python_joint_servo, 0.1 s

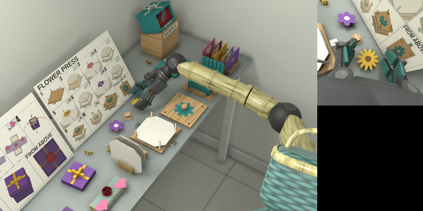R joints 75 34 109 65 112 64 -56, 986 -127 842, 17 71 -68, 97 -24 0, 77. Torso joints 540. Base. Camera -182 441 2143, 60 -35 -72, -50 -87 0
arm.servo_j([1.303, 0.598, 1.900, 1.135, 1.951, 1.111, -0.974])
arm.gripper.move(0.077)
torso.move(0.540)
base.move(0.000, 0.000, 0.000)

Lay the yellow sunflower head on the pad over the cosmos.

arm.servo_j([1.299, 0.600, 1.905, 1.136, 1.956, 1.108, -0.980])
arm.gripper.move(0.054)
